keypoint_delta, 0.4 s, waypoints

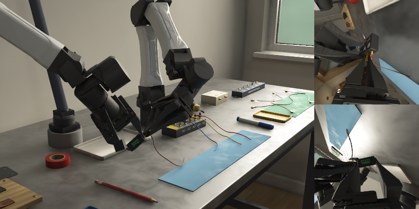R -56 344 893, 43 72 54, -77 61 -19, 45. L -24 334 934, -51 47 -72, 63 78 7, 8. Camera 417, 0 27 96, 100 0 0

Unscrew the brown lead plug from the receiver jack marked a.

R500500500492506498507494502 L471459475547575568570592535
